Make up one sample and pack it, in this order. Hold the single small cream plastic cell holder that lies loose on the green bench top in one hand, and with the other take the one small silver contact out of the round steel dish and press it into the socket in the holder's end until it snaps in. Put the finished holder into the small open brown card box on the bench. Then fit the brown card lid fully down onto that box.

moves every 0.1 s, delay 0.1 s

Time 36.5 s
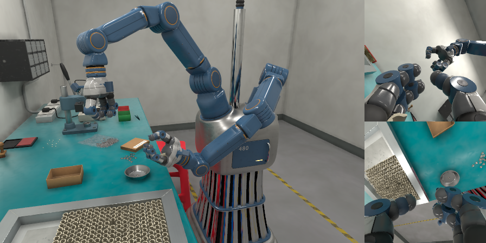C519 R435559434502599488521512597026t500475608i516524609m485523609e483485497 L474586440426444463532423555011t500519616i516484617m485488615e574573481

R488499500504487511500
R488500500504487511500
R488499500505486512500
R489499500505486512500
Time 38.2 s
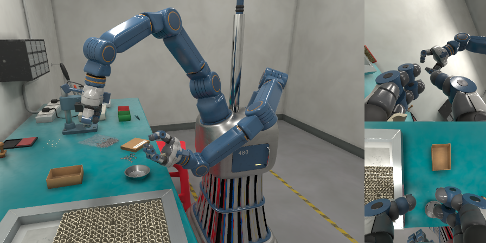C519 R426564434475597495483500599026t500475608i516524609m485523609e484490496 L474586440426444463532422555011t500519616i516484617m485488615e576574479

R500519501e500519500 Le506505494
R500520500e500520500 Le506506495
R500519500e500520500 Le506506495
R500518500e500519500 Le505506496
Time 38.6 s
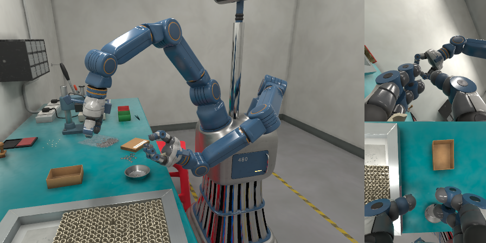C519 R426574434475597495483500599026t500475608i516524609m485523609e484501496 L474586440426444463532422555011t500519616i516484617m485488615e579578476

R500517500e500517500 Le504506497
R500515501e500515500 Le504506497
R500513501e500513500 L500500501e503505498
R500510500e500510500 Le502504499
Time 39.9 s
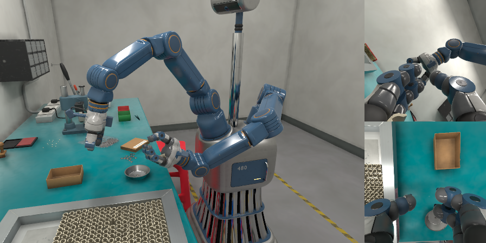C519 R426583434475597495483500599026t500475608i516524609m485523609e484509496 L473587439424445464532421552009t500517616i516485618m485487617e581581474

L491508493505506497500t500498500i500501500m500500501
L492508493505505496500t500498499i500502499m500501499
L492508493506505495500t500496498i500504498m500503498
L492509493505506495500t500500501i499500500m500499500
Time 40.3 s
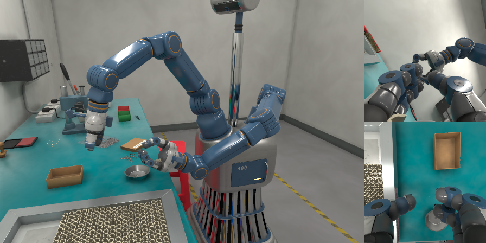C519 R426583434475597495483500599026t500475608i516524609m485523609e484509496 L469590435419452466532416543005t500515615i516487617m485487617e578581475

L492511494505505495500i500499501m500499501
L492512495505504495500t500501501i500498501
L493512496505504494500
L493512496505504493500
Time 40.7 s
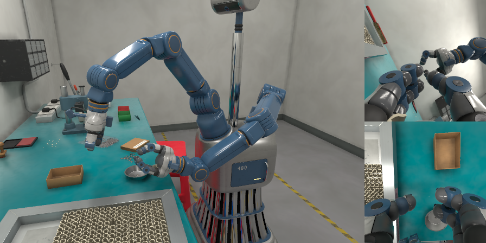C519 R426583434475597495483500599026t500475608i516524609m485523609e484509496 L465596432412462470528410532005t500514616i515487617m485487617e575581477

L494511496504504493500
L494511496504504493500
L495511497504503493500
L497510499504502492500
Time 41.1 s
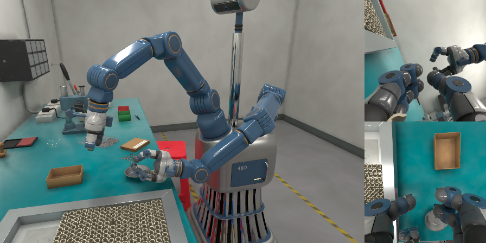C519 R426583434475597495483500599026t500475608i516524609m485523609e484509496 L463601430408472473521406526005t500514616i515487617m485487618e574580477

L499508499503501492500
L500507500502500492500
L500507500502500491500
L500506500503500491500
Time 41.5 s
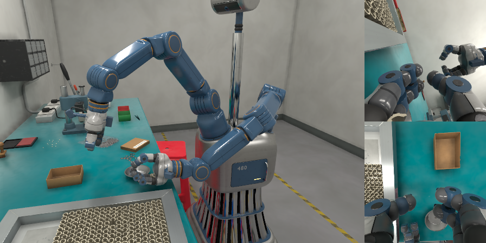C519 R426583434475597495483500599026t500475608i516524609m485523609e484509496 L462605430405485474510403521005t500514616i515487617m485487618e574577477

L500506501503500492500
L500506500502500492500
L500505500502500492500
L500504500502500493500
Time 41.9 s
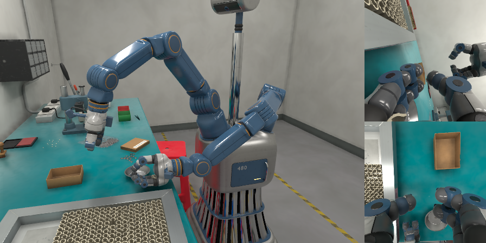C519 R426583434475597495483500599026t500475608i516524609m485523609e484509496 L462608430404499473497401517005t500514616i515487617m485487618e575573476

hold
hold
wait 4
L500499501
hold
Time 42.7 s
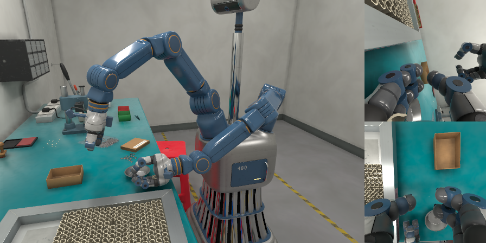C519 R426583434475597495483500599026t500475608i516524609m485523609e484509496 L462609430404505473491402515005t500514616i515487617m485487618e575570476

hold
hold
L500501500501500497500
L500503500503499495500
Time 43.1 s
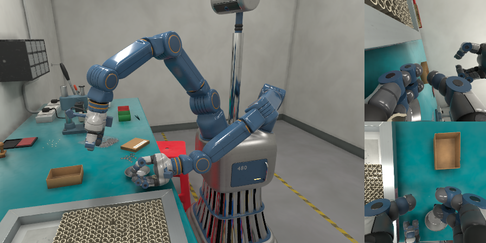C519 R426583434475597495483500599026t500475608i516524609m485523609e484509496 L462609430404506473490402515005t500514616i515487617m485487618e575570476

L500503501504499494500
L499503501504500494500
L499503500504500494500
L500503500504500495500
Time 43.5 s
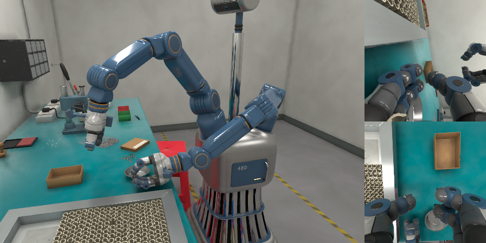C519 R426583434475597495483500599026t500475608i516524609m485523609e484509496 L461610430405516473481402509005t500514616i515487617m485487618e575567477

L500502501503500495500
L500503501503500494500
L500503501504500494500
L500502500503499494500
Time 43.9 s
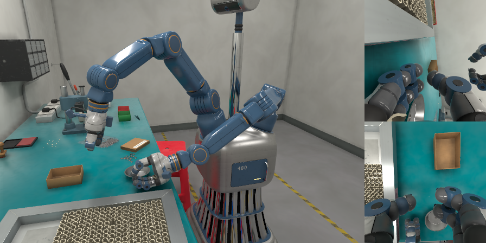C519 R426583434475597495483500599026t500475608i516524609m485523609e484509496 L461612430407526475472404503005t500514616i515487617m485487618e573564478

L500502500503499494500
L500502500503500494500
L500502500503500494500
L500502500503499494500
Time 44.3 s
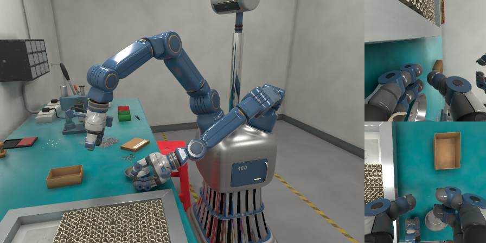C519 R426583434475597495483500599026t500475608i516524609m485523609e484509496 L461613430410535475464407499005t500514616i515487617m485487618e571561479

L500503500503499494500
L500501500503499494500
hold
hold
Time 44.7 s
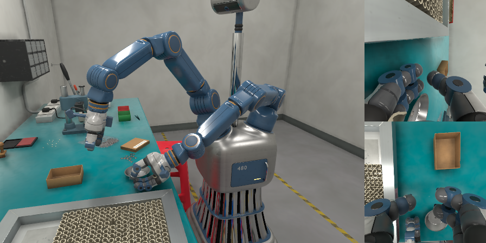C519 R426583434475597495483500599026t500475608i516524609m485523609e484509496 L461613430413543476456410495005t500514616i515487617m485487618e565556484

hold
hold
L501501501501500497500
L502502501502500495500
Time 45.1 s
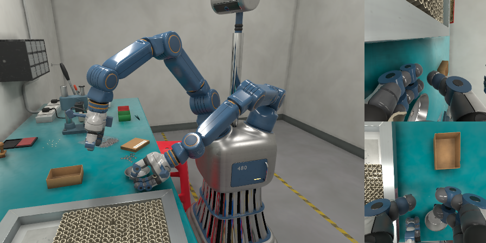C519 R426583434475597495483500599026t500475608i516524609m485523609e484509496 L462614430414544476456410494005t500514616i515487617m485487618e565556484

L502501501502500495500
L503501501502500495500
L503501501502500495500
L503502501502499495500
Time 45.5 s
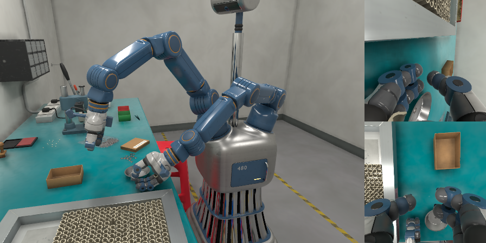C519 R426583434475597495483500599026t500475608i516524609m485523609e484509496 L463614430417551477449414492005t500514616i515487617m485487618e560553488

L503502501502499495500
L503502501502500494500
L504501501502500494500
L504502502502499495500
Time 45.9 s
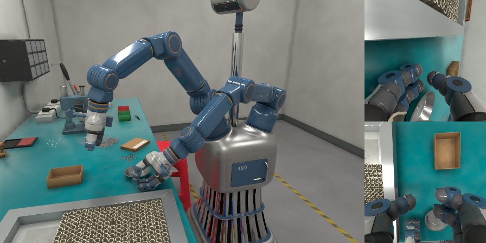C519 R426583434475597495483500599026t500475608i516524609m485523609e484509496 L464615431423560479441420488005t500514616i515487617m485487618e556551493

L504502502501499495500
L505502501501500495500
L504501501502500496500
L503501500502499497500
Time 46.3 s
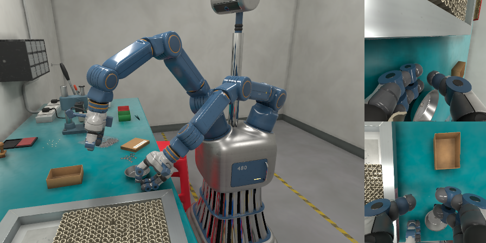C519 R426583434475597495483500599026t500475608i516524609m485523609e484509496 L466616431427565480436424486005t500514616i515487617m485487618e554550495

L501500501501500498500
hold
hold
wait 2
L502500500500500498500
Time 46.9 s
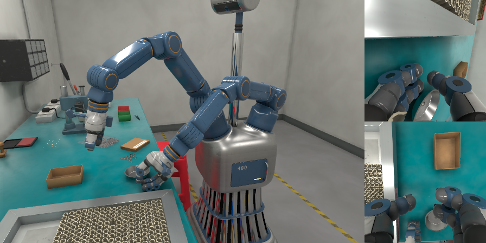C519 R426583434475597495483500599026t500475608i516524609m485523609e484509496 L466616431428567480435426485005t500514616i515487617m485487618e553551496

L503500501501500496500
L504501502501500495500
L505501501501500494500
L505500501502500494500
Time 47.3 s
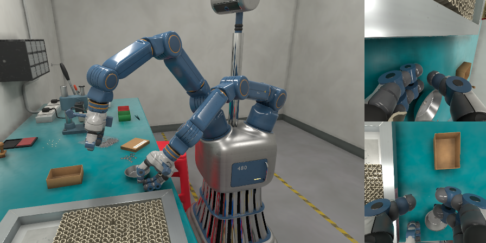C519 R426583434475597495483500599026t500475608i516524609m485523609e484509496 L468617432433572481430430484005t500514616i515487617m485487618e551551497

L504500502502500494500
L505501502501500494500
L505501502501500494500
L504501501502500495500
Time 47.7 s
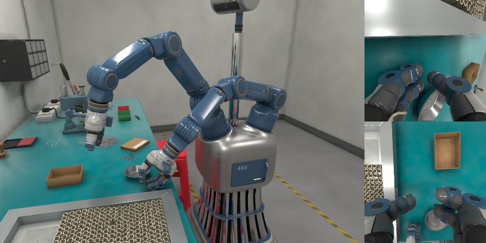C519 R426583434475597495483500599026t500475608i516524609m485523609e484509496 L470617432439577483425436483005t500514616i515487617m485487618e550551499

L503501500501500496500
hold
hold
hold
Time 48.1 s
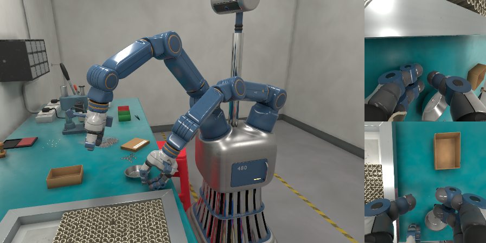C519 R426583434475597495483500599026t500475608i516524609m485523609e484509496 L471617433443581484421441482005t500514616i515487617m485487617e549553499

L500499500498503500500
L499498500496506500500
L499498499495506500500
L499499499495506500500
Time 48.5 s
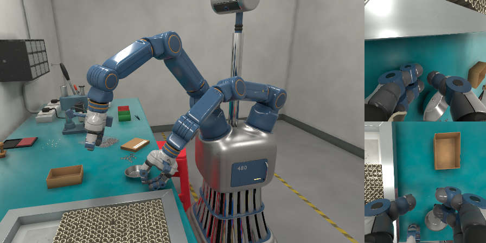C519 R426583434475597495483500599026t500475608i516524609m485523609e484509496 L471617433443580484420441487005t500514616i515487617m485487617e549553499

L499499499495507500500
L498498499495507499500
L499498499495507499500
L499499500494506500500
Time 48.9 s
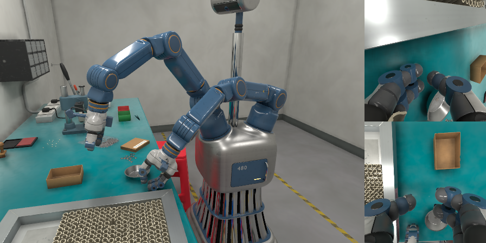C519 R426583434475597495483500599026t500475608i516524609m485523609e484509496 L470617432441579484419441500005t500514616i515487617m485487617e550553498

L499499499494506500500
L499499500495507500500
L499500500495507500500
L499499499495506499500
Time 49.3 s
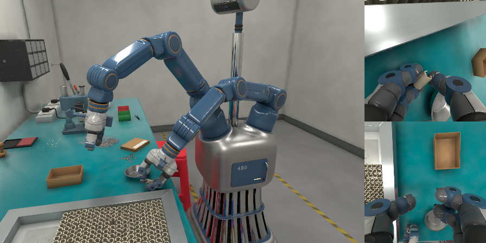C519 R426583434475597495483500599026t500475608i516524609m485523609e484509496 L470616432440578483420441514005t500514616i515487617m485487617e551552498

L499499499495506499500
L499499500494507500500
L500499500494507500500
L500499499495506500500
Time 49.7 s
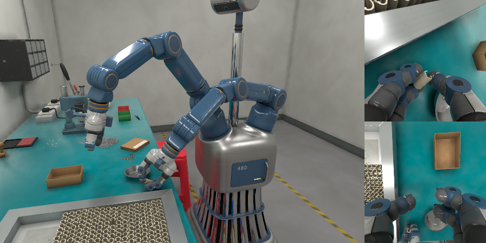C519 R426583434475597495483500599026t500475608i516524609m485523609e484509496 L469616431439577483422444527005t500514616i515487617m485487617e551552497

hold
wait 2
Lt500504500
hold
Lt500504500
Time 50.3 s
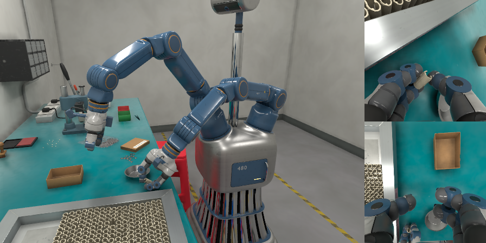C519 R426583434475597495483500599026t500475608i516524609m485523609e484509496 L469616431438576483423445533005t500515616i515487617m485487617e552552497

Lt500504499
Lt500504499
Lt500504499
Lt500505500
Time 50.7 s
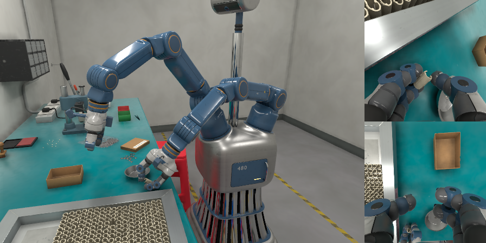C519 R426583434475597495483500599026t500475608i516524609m485523609e484509496 L469616431438576483423445533011t500520615i515487617m485487617e552552497

Lt500506500
Lt500506501
Lt500507501
Lt500507501
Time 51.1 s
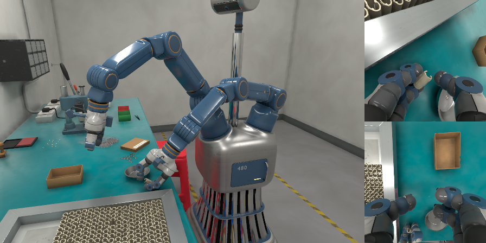C519 R426583434475597495483500599026t500475608i516524609m485523609e484509496 L469616431438576483423445533017t500526615i515487617m485487617e552552497

Lt500507501
Lt500497500i500491500m500491500
L499499500501499500500t500499500i500487500m500485500
L499498501502498500500t500504500i500479501m500482501
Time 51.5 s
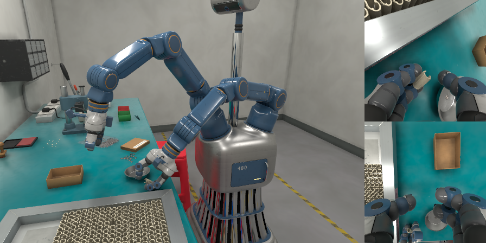C519 R426583434475597495483500599026t500475608i516524609m485523609e484509496 L469616431438577483423445532025t500530616i515482617m485482617e552552497

L499498501502498500500t500511500i500479500m500481500
L499499500502497501500m500482500
L499500500502497501500t500507500m499480499
L500500500502498500500m499480500
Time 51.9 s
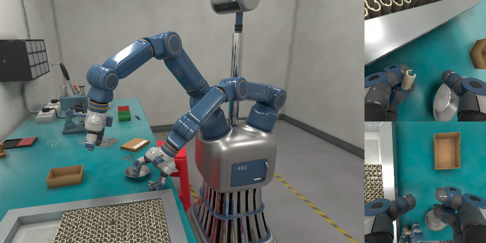C519 R426583434475597495483500599026t500475608i516524609m485523609e484509496 L468614431438576483423443528049t500539616i515464618m486471616e551552497

L500500500502498500500m499481500
L500501500503497500500m498483500
L501501500503497500500i500499500
L501501500502497501500
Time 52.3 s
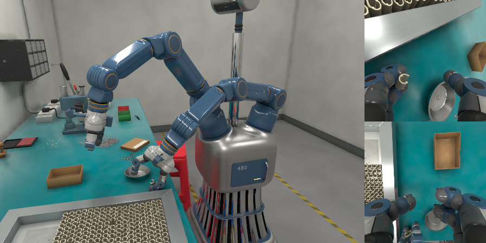C519 R426583434475597495483500599026t500475608i516524609m485523609e484509496 L468613431438577483422442522058t500541616i515461617m486459616e551553497

L500501500502497501500
L500501500502497500500m497491501
L500501501503498500500
L499500501503498501500m496494501
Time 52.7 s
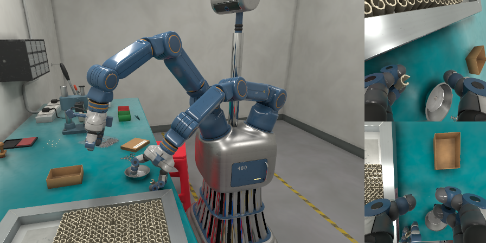C519 R426583434475597495483500599026t500475608i516524609m485523609e484509496 L468612431438577483422441518060t500541616i515461617m486455616e551553498

L499500501502497501500m496496501
L499500501502497500500m495498501
L498500501503497500500m495500501
L498499501503497501500m496501501
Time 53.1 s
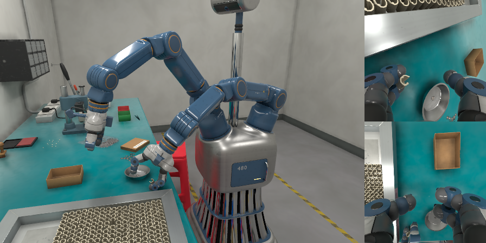C519 R426583434475597495483500599026t500475608i516524609m485523609e484509496 L467612431439577483421440512061t500541616i515461617m484454617e550553498

Lm497502501
Lm499503501
Lm500504500
Lm502505500
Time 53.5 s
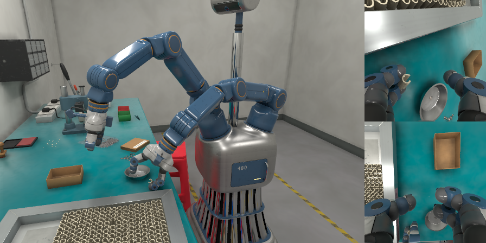C519 R426583434475597495483500599026t500475608i516524609m485523609e484509496 L467612432438577483421439510060t500541616i515461617m482456618e550553498

Lm503504499
hold
hold
hold
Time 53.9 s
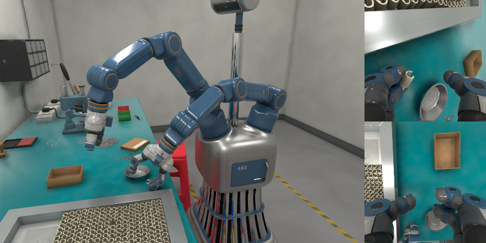C519 R426583434475597495483500599026t500475608i516524609m485523609e484509496 L467612431438577483422439510058t500541616i515461617m484460617e550553498

hold
hold
hold
L503500501
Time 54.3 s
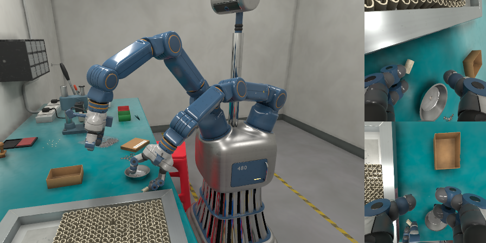C519 R426583434475597495483500599026t500475608i516524609m485523609e484509496 L467612431438577483422439510058t500541616i515461617m485460617e550553498

L505499503
L506498503
L506499503
L506500503
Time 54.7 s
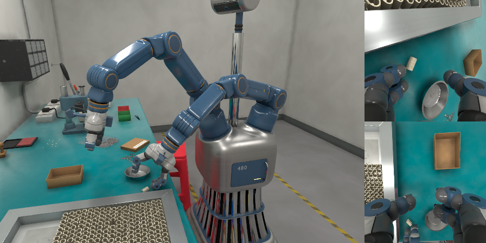C519 R426583434475597495483500599026t500475608i516524609m485523609e484509496 L469611432438576483422439510058t500541616i515461617m485460617e551550498

L505499504
L505499503
L505499503
hold
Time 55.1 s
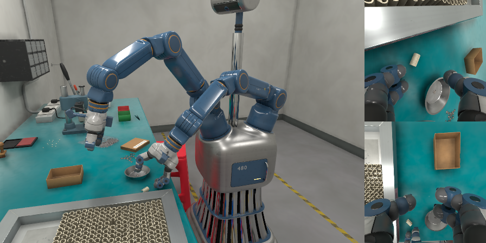C519 R426583434475597495483500599026t500475608i516524609m485523609e484509496 L471611434438577483422439510058t500541616i515461617m485460617e552545499

L501500501
hold
hold
L504492501t500497500i500503500m500503500
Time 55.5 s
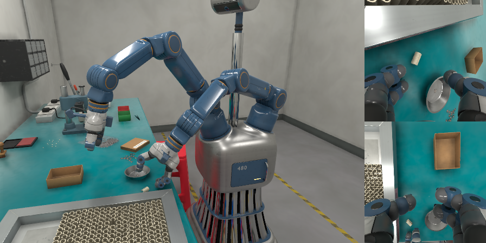C519 R426583434475597495483500599026t500475608i516524609m485523609e484509496 L472611434438577483422439510058t500541616i515461617m485460617e553544499

Rt500501500i500499500m500499500 L508483502t500492500i500508500m500508500
L512474504t500489500i500511500m500512500
L517469506499501499500t500497500i500502500m500502500
L526469509497505496500t500498500i500501500m500501500e513465515
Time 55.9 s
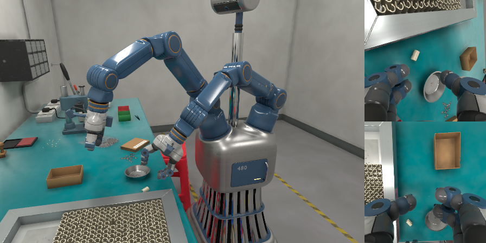C519 R426583434475597495483500599025t500476608i516523609m485523609e484509496 L476603435438577483422439510043t500533616i515468617m485467617e555537501

R502500500500499500500 L534472511494508493500t500496500i500504500m500505500
R509502498501492499500 L535481511492510491500t500496499i500503499m500504499
R517504496503485498500 L534491510492512490500t500498500i500502500m500502500
R521506494503483497500 L533496509491512489500t500498500i500501500m500501500
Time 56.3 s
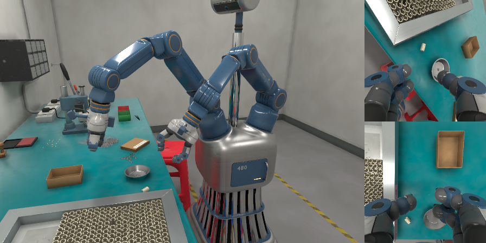C519 R430584433477597495472498596024t500476608i516523609m485523609e485509496 L492592440445582482418451529038t500530616i515470617m485470617e564519509

R521506493503483496500 L533496509491512489500t500495498i500504499m500504499
R521506494503482496500 L532496510491512489500t500499500i500501500m500501500
R522506494503482497500 L532497510491512490500t500497499i500503499m500503499
R522506494502482497500 L532497510491512490500t500501501i500501501m500501501
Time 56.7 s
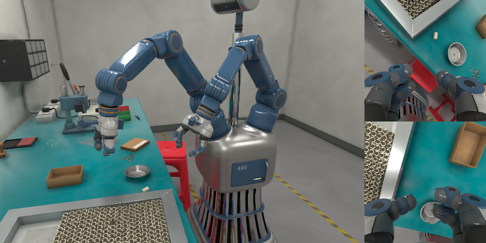C519 R438587430483598494449496586024t500476608i516523609m485523609e485508496 L505591444454586480418467548034t500528615i515471617m485472617e568513513

R522506494503482497500 L533496510491512489500t500499500i500501500m500501500
R521506494503482497500 L532496510491512489500t500502501
R521507494503482496500 L531496509492512490500
R521508495503483496500 L529497508493511491500
